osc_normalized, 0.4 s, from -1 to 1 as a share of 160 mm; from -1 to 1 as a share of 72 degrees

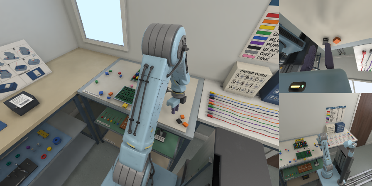R -3 -391 72, -16 21 -96, -30 -94 -16, 27. Base. Head -63 43. Camera -23 111 626, 33 -65 -68, -89 -45 0

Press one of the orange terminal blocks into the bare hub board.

[-0.359, 0.094, -0.116, -0.008, 0.295, -0.037, 0.26, 0.000, 0.000, 0.000, 0.000, 0.000]
